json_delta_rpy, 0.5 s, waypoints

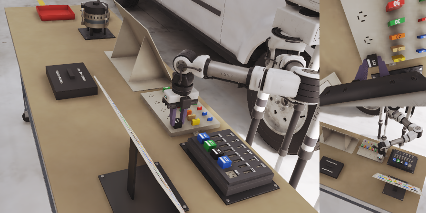R 696 46 24, 0 0 -100, -100 0 0, 27. Base. Camera 1222 896 687, -40 -75 -52, -90 42 9

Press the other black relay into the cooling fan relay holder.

{"arm": {"position": {"x": -2.1, "y": 30.1, "z": 59.4}, "grip": 0.00}}
